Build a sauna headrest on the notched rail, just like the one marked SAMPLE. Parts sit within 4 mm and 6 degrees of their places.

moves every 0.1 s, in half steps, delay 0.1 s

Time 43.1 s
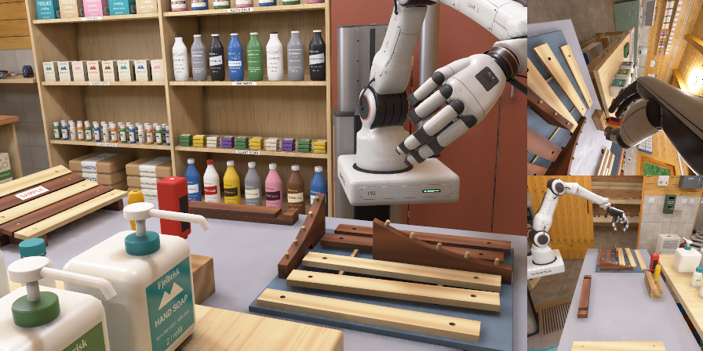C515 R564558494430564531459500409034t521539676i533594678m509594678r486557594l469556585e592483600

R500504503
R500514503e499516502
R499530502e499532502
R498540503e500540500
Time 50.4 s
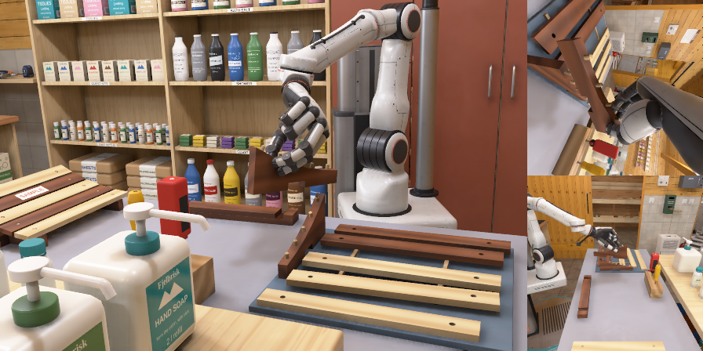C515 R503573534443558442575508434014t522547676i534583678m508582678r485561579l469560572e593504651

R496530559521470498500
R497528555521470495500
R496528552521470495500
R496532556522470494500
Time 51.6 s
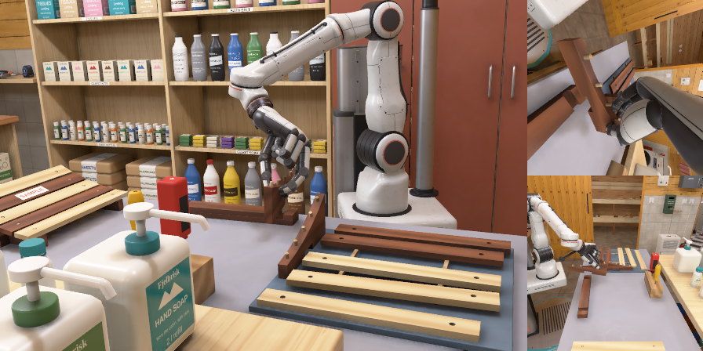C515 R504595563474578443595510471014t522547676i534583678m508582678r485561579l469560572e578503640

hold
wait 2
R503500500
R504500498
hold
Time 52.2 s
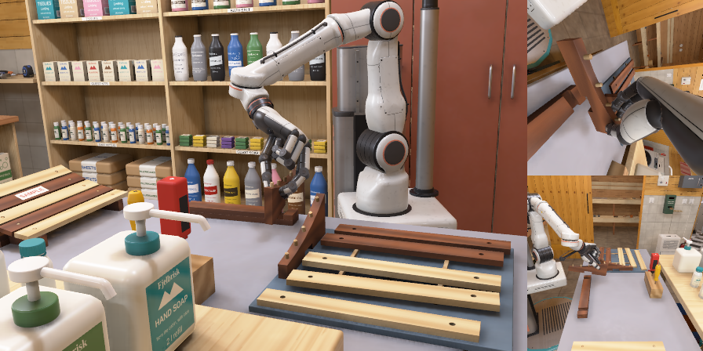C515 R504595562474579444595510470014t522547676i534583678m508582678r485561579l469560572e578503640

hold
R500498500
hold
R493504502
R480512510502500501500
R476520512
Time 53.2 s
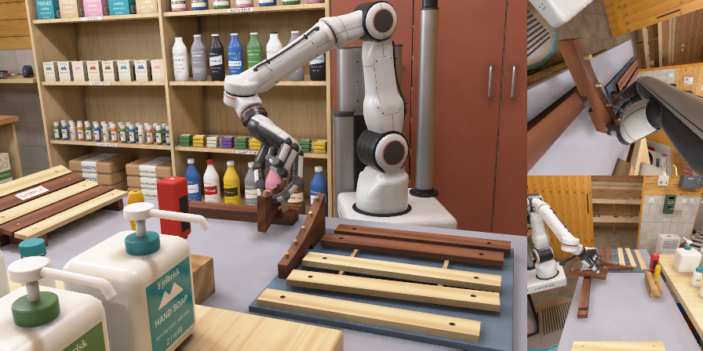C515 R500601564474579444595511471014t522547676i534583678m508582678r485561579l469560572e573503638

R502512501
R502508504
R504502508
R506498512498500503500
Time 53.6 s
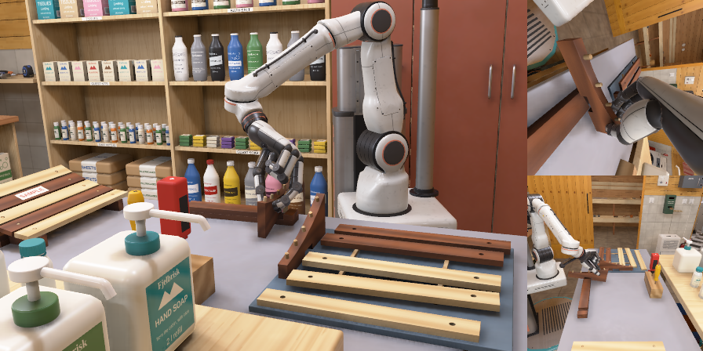C515 R500604565474579445595511471014t522547676i534583678m508582678r485561579l469560572e573503638

R508498513490500507500
R509496512484500511500
R509496512484500511500
R510498510485502514500t501528490i497486495
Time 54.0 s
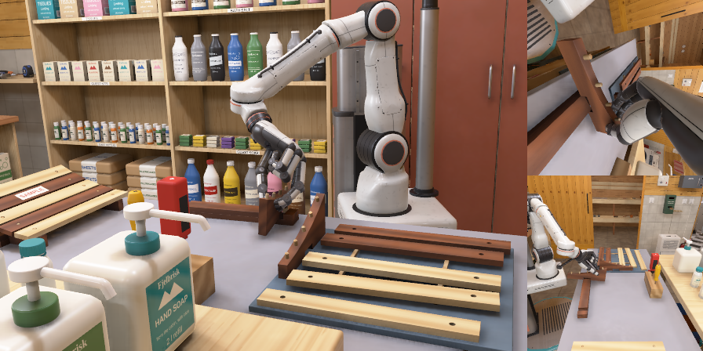C515 R501603567469572438594515469014t522547676i534583678m508582678r485561579l469560572e578503640

R511500508486502519500
R514502505493500520500
R512506501500500517500
R510506497504500511500
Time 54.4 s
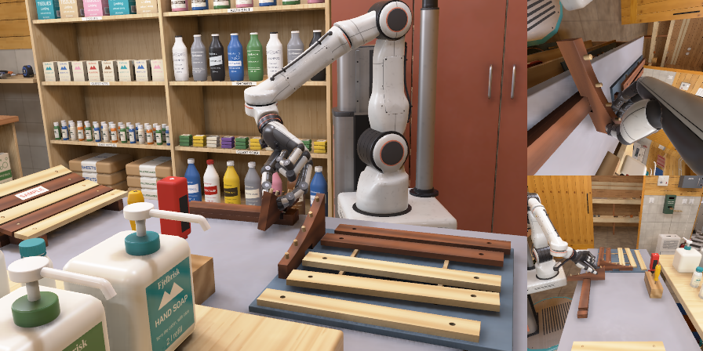C515 R503603568459562433591524467014t521548676i533583678m508582678r485561579l469560572e587503643

R508504496
R506502495504500498500
R505502494504500498500
R502502497502500494500
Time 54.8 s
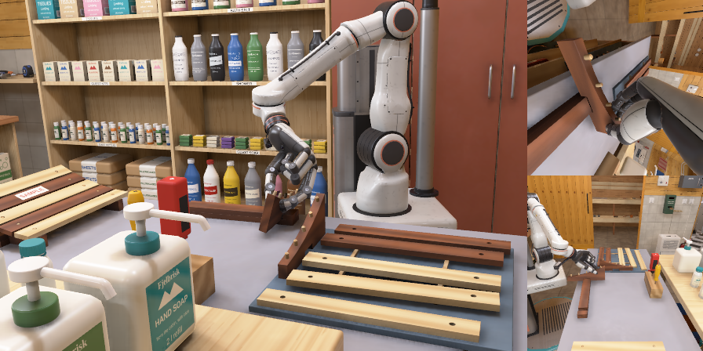C515 R504604568457563435590528468014t521548676i533583678m508582678r485561579l469560572e588503643

R496500502496498485500
R490500503491498478500
R489500504491500476500
R490502503491500478500
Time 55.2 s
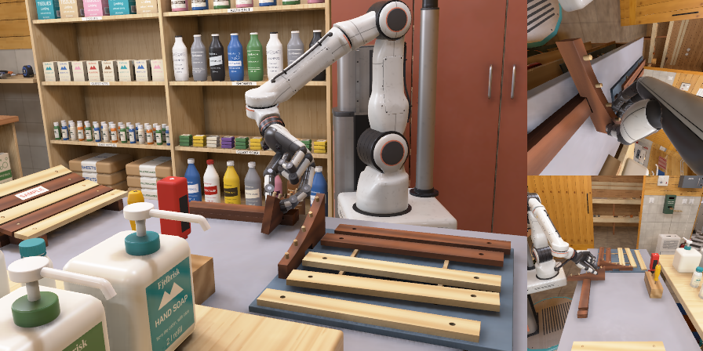C515 R504605568466565432593516468014t521547676i533583678m508582678r485561579l469560572e579503640

R493506502493498482500
R496508502495498486500
R497508500498500493500
R500508500498500496500
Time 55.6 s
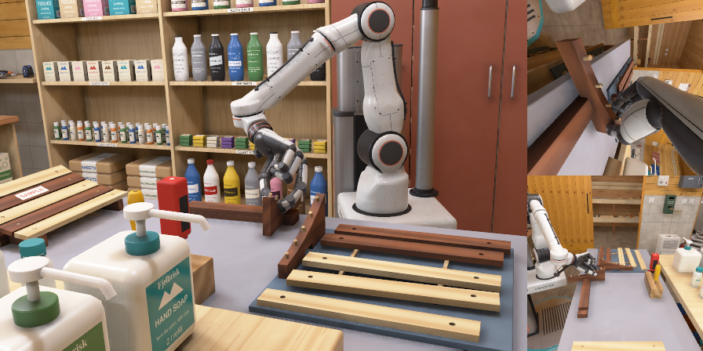C515 R502606568475565428595502468014t521547676i533583678m508582678r485561579l469560572e571504639

R500508500500500497500
R499506502
R500502500
hold
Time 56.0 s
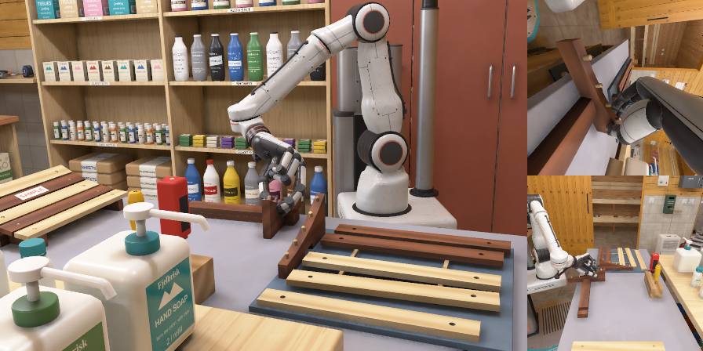C515 R502607568475565428595501468014t521547676i533583678m508582678r485561579l469560572e569504638

hold
R500502500500500500500t501514496i499493498m500493497
Rt501500500i500499500m500499500
Rt500499500i500501500m500501500
R501502498t500499500i500502500m500502500
Rt500499500i500502500m500502500
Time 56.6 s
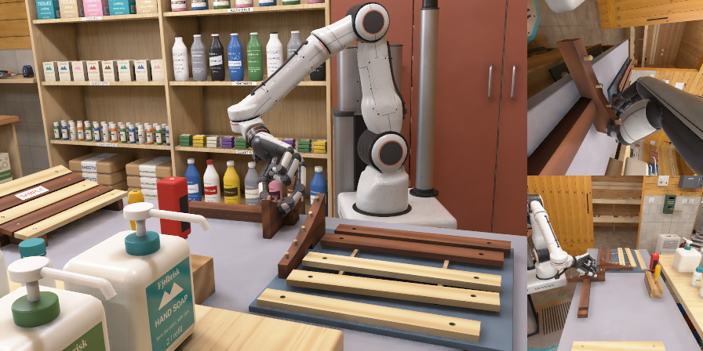C515 R502608568476565428595500468018t521545677i533585678m508584678r485561579l469560572e569504638

Rt500498500i500503500m500502500
Rt500492500i500507500m500509500r500497504l501497503
Rt501494500i500507500r501496505l500498504
Rt501497500r500498508l501498508
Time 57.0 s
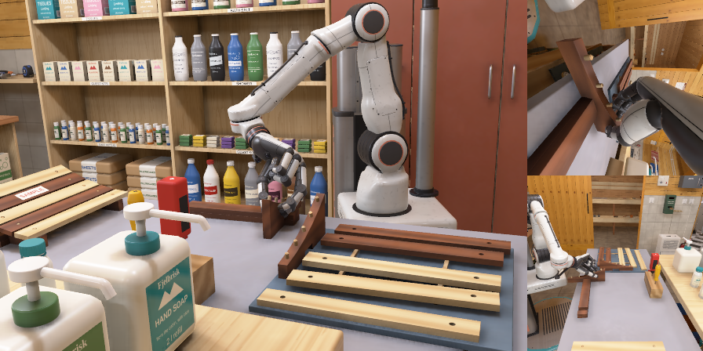C515 R502608568475565428595501468029t521540677i533590678m508591678r486559582l469558574e569504638

Rr500499506l501499505
Rt500501500
Rr500500503l500500502
Rr500500503l500500502
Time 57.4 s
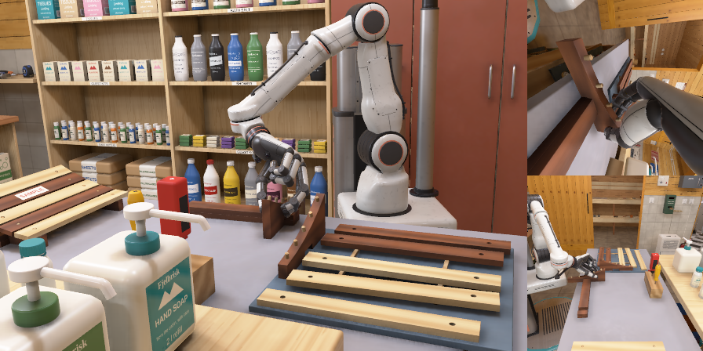C515 R502608568475565428595501468033t521539677i533593678m508594678r486557590l469556581e569504638

Rr500500503l501500502
Rr500500503l501500502
hold
R500488500l500499502
R501470498501500498500
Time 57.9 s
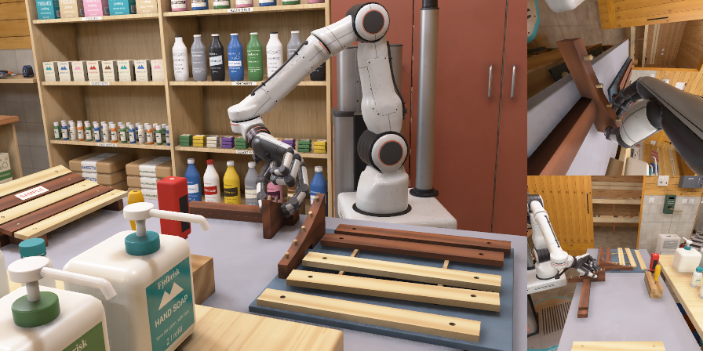C515 R502607568476565428595500468033t521539677i533593678m508594678r486557593l470556584e569504639

R504444491507502498500
R509420477516502495500
R515408466526500492500l501500500
R517406460531502488500
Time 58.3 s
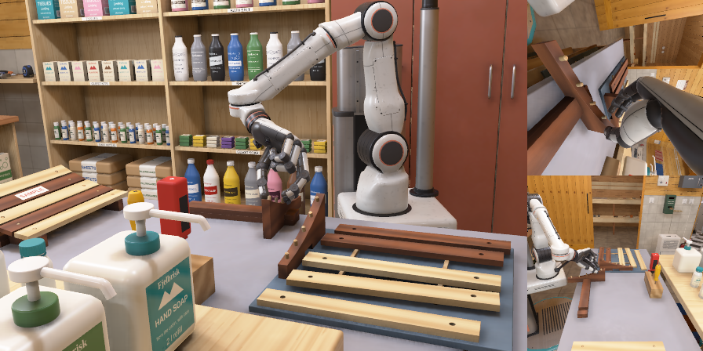C515 R504591564478574437594501467033t521539677i533593678m508594678r486557594l470555585e578503640

R518418456532502487500
R519430454532502487500
R516450455532502487500
R516464455532502487500
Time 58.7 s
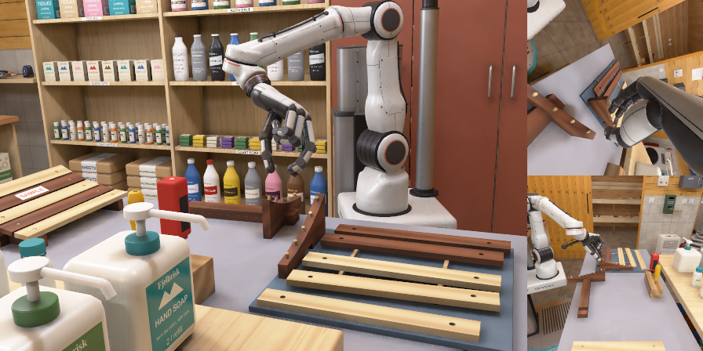C515 R509576556485590459594500465033t521539677i533593678m508594678r486557594l470555585e575503638

R517480453532502487500
R517490453532502487500
R517502453532502487500
R518514456532502487500
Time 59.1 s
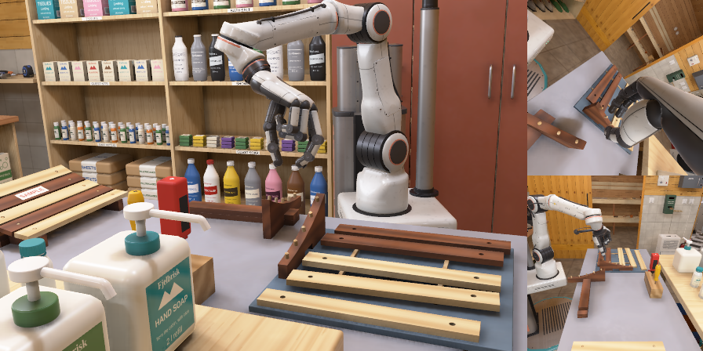C515 R512574548493598481593500464033t521539677i533593678m508594678r486557594l470555585e564506628

R518526456531502488500
R518534456531504488500
R518542456532504487500
R516548457529502487500
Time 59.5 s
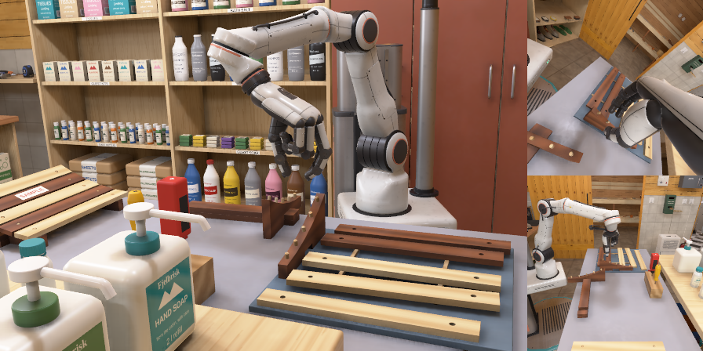C515 R517580539502600506593500462033t521539677i533593678m508594678r486557594l470555585e554512613

R514544463524502491500
R511534476518502493500
R508520486511502496500
hold
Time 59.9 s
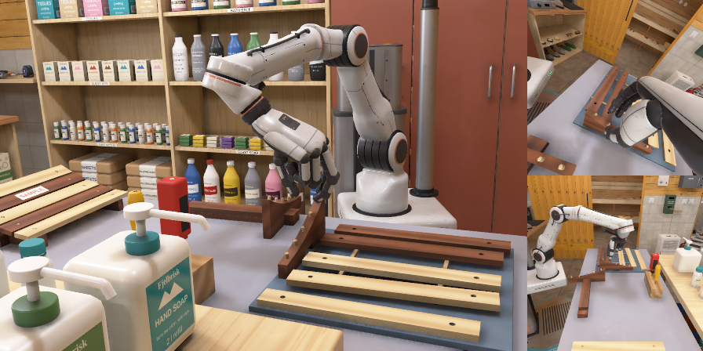C515 R520589533510597524592500461033t521539677i533593678m508594678r486557594l470555585e548519603

hold
R500498503497500500500
hold
R500498503
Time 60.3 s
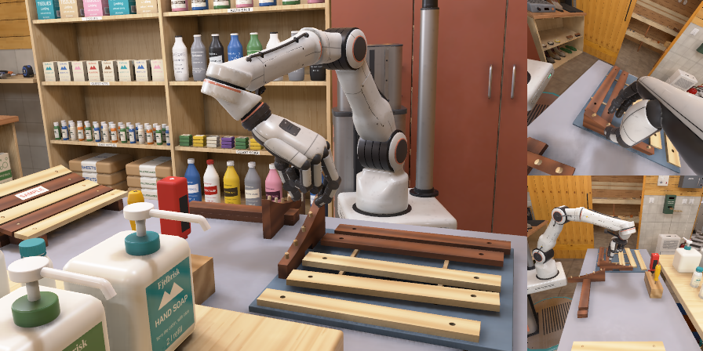C515 R520590533510596524592500461033t521539677i533593678m508594678r486557594l470555585e548519603

hold
hold
R500496503
hold
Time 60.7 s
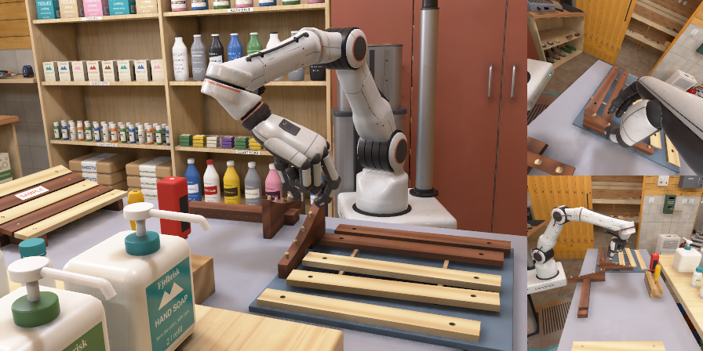C515 R520589533510597524592500461033t521539677i533593678m508594678r486557594l470555585e548519603

hold
hold
R506518505
R510536507500498500500
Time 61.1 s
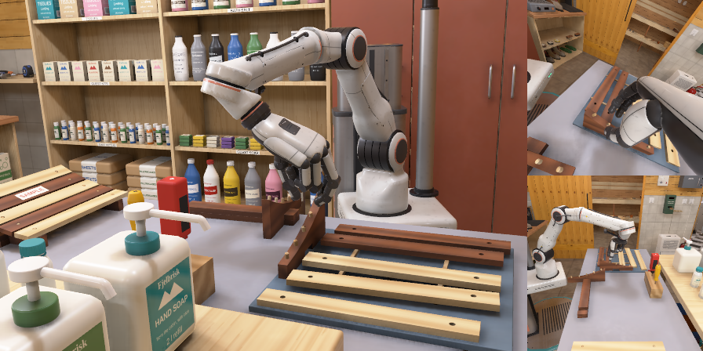C515 R520592533510596524592500461033t521539677i533593678m508594678r486557594l470555585e548518603

R510548507
R505550504
R503544502
R502532501
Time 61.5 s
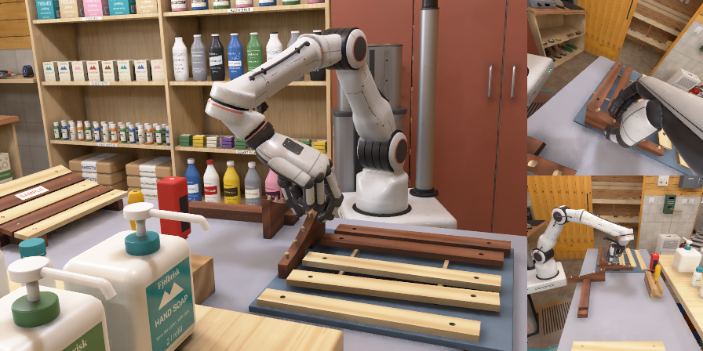C515 R521602534510596525592500462033t521539677i533593678m508594678r486557594l470555585e547519602

R502516501
hold
hold
Rt500503500i500497500m501497500
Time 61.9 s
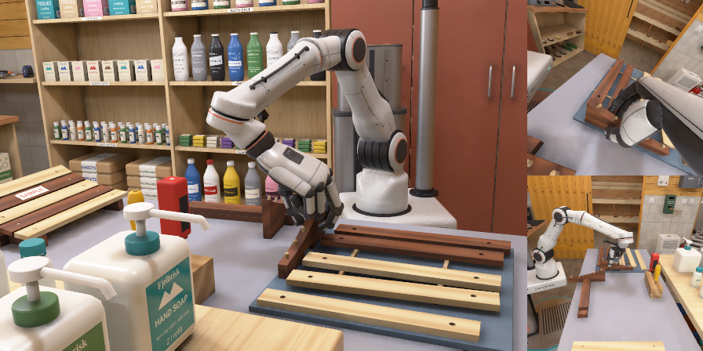C515 R521604534510596524592500462033t521539677i533593678m508594678r486557594l470555585e547519602

Rt500505500i500495500m501494500
Rt500505500i500495500
Rt500504500i500495500m500494500
Rt500504500i500495500m500494500
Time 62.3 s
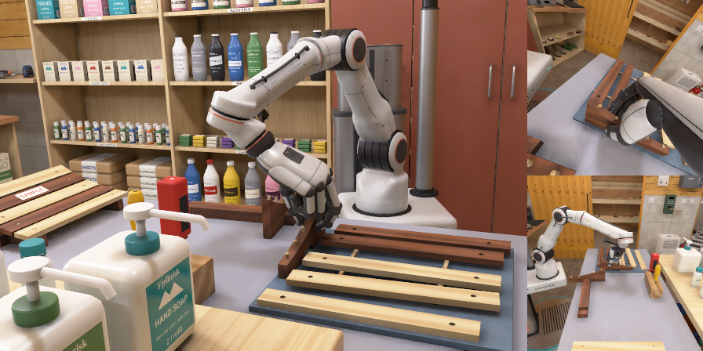C515 R521604534510597524592500462021t522545677i533587678m509587678r486557594l470555585e547519602

Rt500504500i500494500m500494500
Rt499500500i500494500m500499499
Rt500506498i500497499m499496498l500500499
Rt502518494i499494497m499492496r500500496l500501497
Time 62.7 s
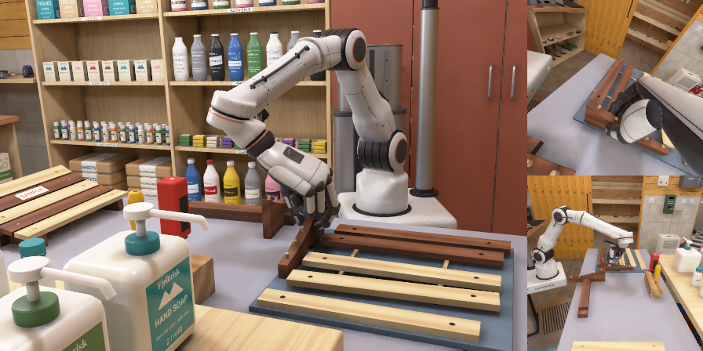C515 R521604534510597524592500462017t521545677i534583679m509584678r486557594l470555585e547519602

Rt503528490i498490495m499488494l501500496
Rt503529490i497487495m499487494r500500496l501501496
Rm499486494r500500496l501501496
Rr500500496
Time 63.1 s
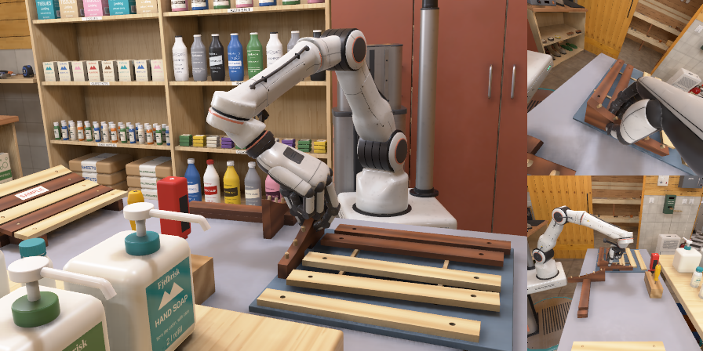C515 R521604534510597524592500462014t522548676i533584678m509583678r486557587l470557579e547519602

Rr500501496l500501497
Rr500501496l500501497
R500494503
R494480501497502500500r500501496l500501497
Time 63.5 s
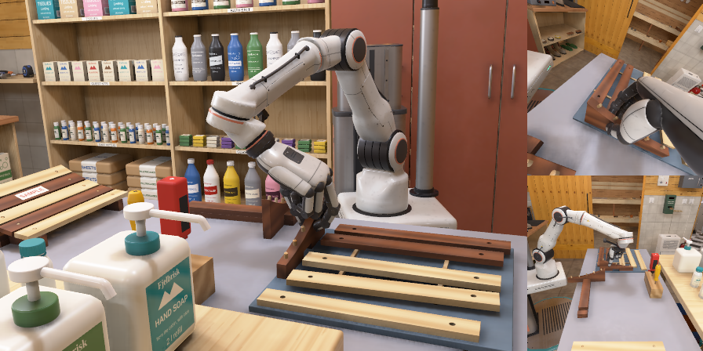C515 R521604534510597524592500462014t522548676i533584678m509583678r486558583l470558576e547519602

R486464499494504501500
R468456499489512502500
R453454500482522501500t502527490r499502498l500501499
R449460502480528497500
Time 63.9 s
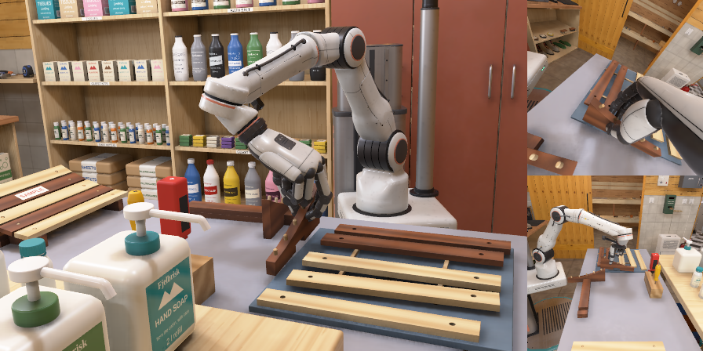C515 R514595533511598515588497453014t522548676i533584678m509583678r486559580l469559573e547517606

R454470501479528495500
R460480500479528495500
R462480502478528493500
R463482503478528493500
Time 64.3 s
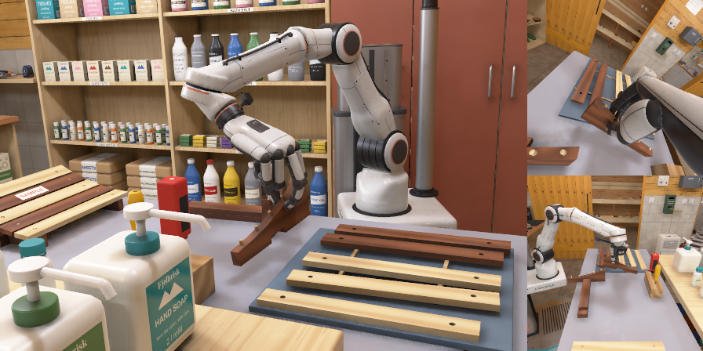C515 R505590531517598496576484436014t521548676i533584678m509583678r486560580l469560573e545515613

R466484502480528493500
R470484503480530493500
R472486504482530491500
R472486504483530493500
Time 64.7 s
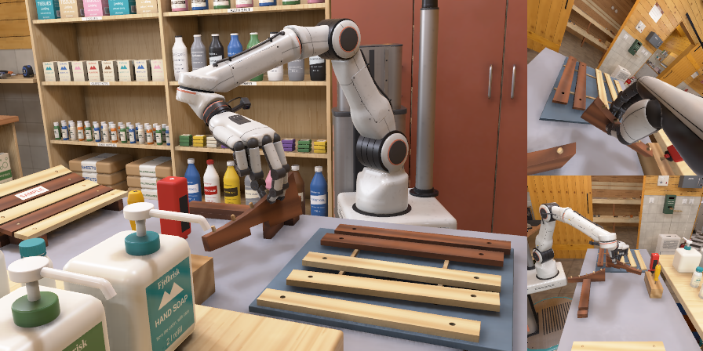C515 R497587531521595477558469424014t521548676i533584678m509583678r486560580l469560573e546513620

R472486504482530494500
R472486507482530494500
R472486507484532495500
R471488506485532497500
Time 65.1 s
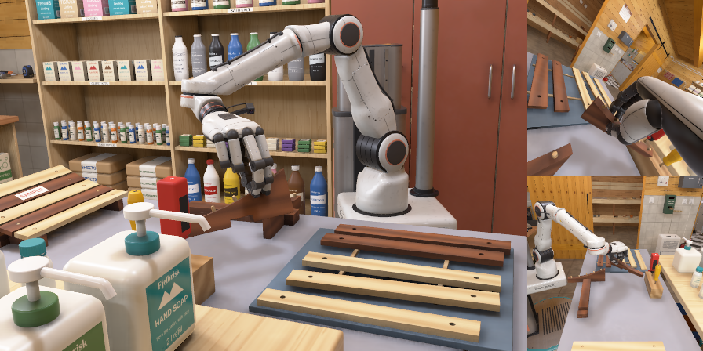C515 R490584531517589459534455417014t521548676i533584678m509583678r486560580l469560573e550510625

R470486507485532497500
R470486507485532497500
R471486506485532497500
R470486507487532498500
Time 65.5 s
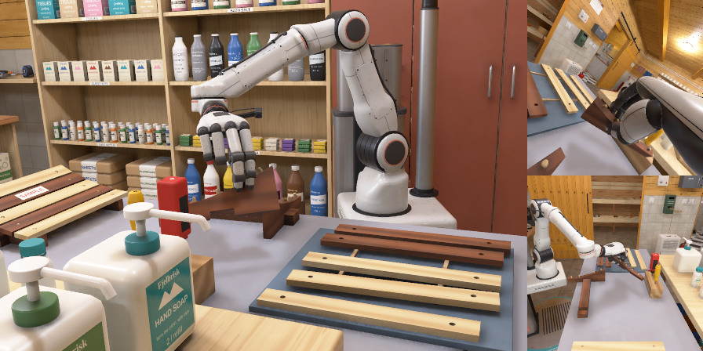C515 R483581532510584447515446417014t521548676i533584678m509583678r486560580l469560573e555508630

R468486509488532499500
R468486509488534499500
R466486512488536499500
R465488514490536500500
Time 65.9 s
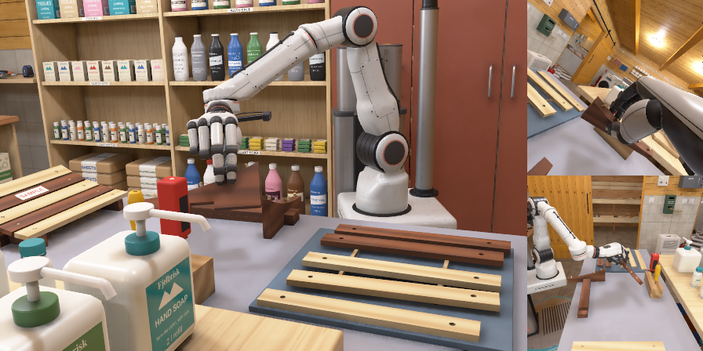C515 R474578534496579439492439422014t521548676i533584678m509583678r486560580l469560573e561506633

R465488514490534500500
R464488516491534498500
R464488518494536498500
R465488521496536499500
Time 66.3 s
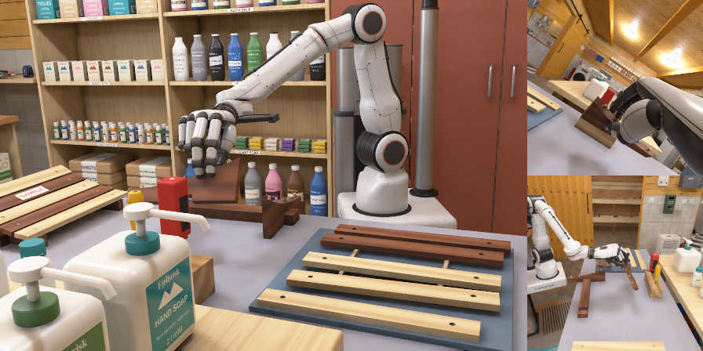C515 R465576537481575437471434431014t521548676i533584678m509583678r486560580l469560573e568504636

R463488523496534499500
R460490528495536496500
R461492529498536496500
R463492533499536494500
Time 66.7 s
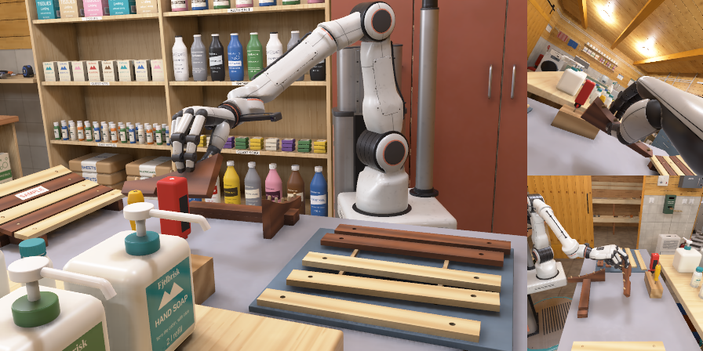C515 R454575545466574442449434445014t521548676i533584678m509583678r486560580l469560573e573503638

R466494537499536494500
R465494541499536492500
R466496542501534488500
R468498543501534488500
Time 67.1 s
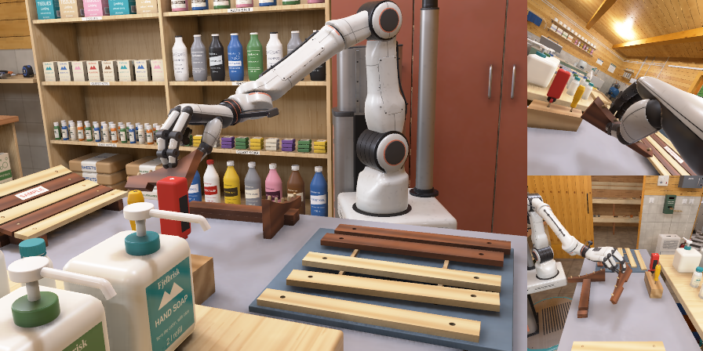C515 R446575555458577452431439461014t521548676i533584678m509583678r486560580l469560573e578503640

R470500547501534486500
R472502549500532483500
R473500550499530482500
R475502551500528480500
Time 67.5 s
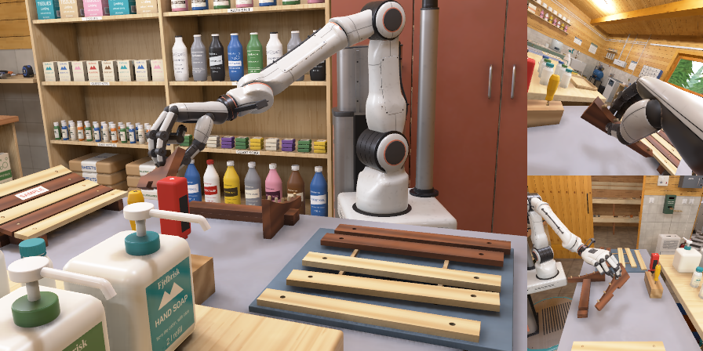C515 R440577566460583461416450480014t521548676i533584678m509583678r486560580l469560573e580503640

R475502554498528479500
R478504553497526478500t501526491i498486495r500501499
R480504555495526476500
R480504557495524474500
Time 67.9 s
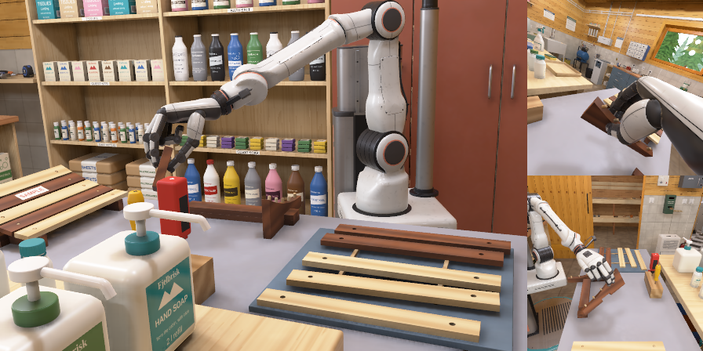C515 R437579576467588464407464498014t521548676i533583678m509583678r486561579l469560573e579503640

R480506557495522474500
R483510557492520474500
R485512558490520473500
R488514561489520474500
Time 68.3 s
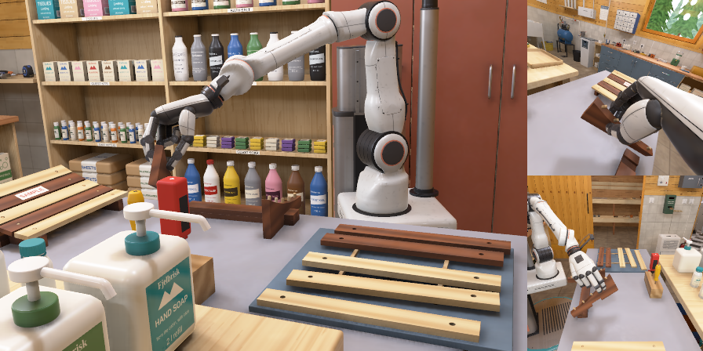C515 R434583589482590461402488516014t521548676i533583678m509583678r486561579l469560572e575503639

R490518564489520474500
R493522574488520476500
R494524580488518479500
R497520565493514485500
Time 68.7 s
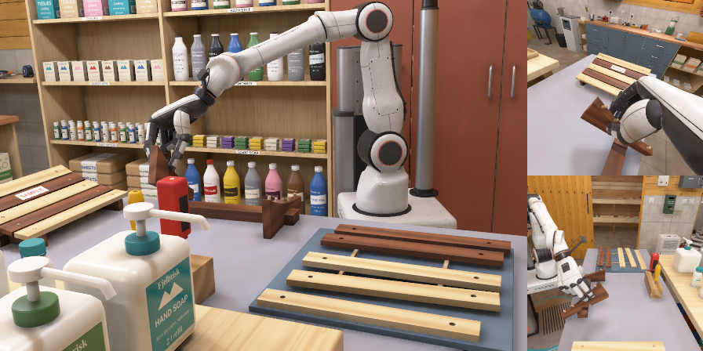C515 R433588605492588454405507530014t521548676i533583678m509583678r486561579l469560572e570504640

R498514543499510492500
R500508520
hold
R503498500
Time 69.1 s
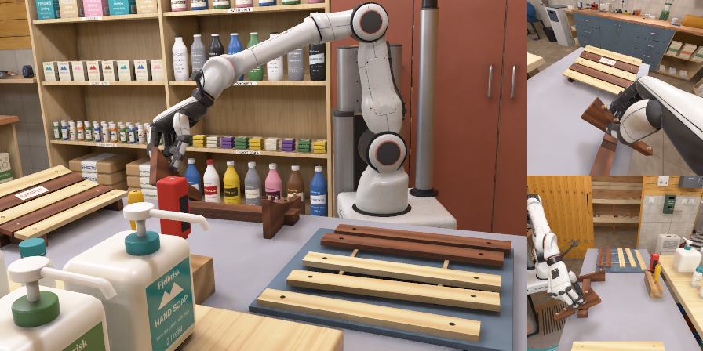C515 R433589609493588454406510533014t521548676i533583678m509583678r486561579l469560572e569504640

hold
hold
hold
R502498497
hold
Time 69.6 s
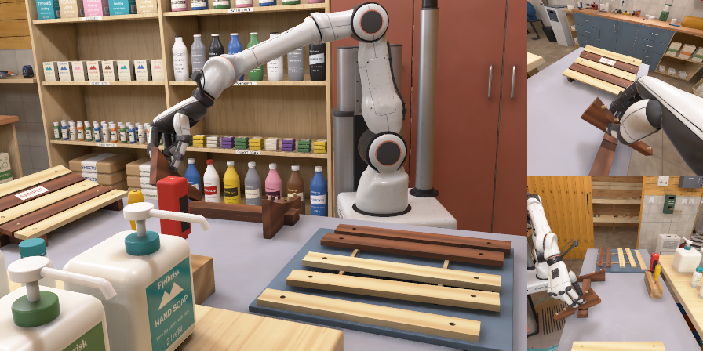C515 R433589609493588454406509533014t521548676i533583678m509583678r486561579l469560572e569504640

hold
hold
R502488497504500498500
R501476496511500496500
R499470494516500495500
